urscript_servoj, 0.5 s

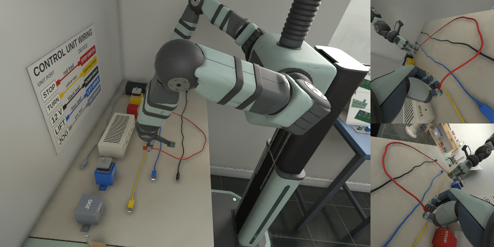R joints 118 29 -1 104 -24 -22 -111, 431 -222 65, 10 -2 -100, -3 100 -2, 5, tips 13 29 104, 20 46 105, 6 48 105, -9 36 47. L joints 113 13 21 106 -12 -5 -96, 436 50 67, 12 1 -99, 2 100 2, 5, tips 13 -28 105, 19 -45 105, 5 -46 106, -8 -36 47. Torso joints 778. Base. Camera 339 646 660, -3 -79 -61, -99 -5 11
servoj([2.0672, 0.5015, -0.0198, 1.8074, -0.4169, -0.3923, -1.9401]) # right
rq_move(238) # right
set_thumb([0.013, 0.029, 0.104]) # right
set_index([0.020, 0.046, 0.105]) # right
set_middle([0.006, 0.048, 0.105]) # right
set_ring([-0.009, 0.036, 0.047]) # right
servoj([1.9732, 0.2356, 0.3664, 1.8550, -0.2115, -0.0934, -1.6811]) # left
rq_move(238) # left
set_thumb([0.013, -0.028, 0.105]) # left
set_index([0.019, -0.045, 0.105]) # left
set_middle([0.005, -0.046, 0.106]) # left
set_ring([-0.008, -0.036, 0.047]) # left
set_torso([0.778])
set_base([0.000, 0.000, 0.0000])

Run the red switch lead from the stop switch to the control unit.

servoj([1.9459, 0.4506, 0.0462, 1.5955, -0.4433, -0.5126, -1.9370]) # right
rq_move(255) # right
set_thumb([0.015, 0.046, 0.098]) # right
set_index([0.018, 0.037, 0.101]) # right
set_middle([0.005, 0.039, 0.101]) # right
servoj([1.8920, 0.1642, 0.3816, 1.6656, -0.2270, -0.2207, -1.7103]) # left
rq_move(255) # left
set_thumb([0.014, -0.046, 0.098]) # left
set_index([0.018, -0.037, 0.101]) # left
set_middle([0.004, -0.035, 0.101]) # left
set_base([0.000, 0.000, -0.0001])
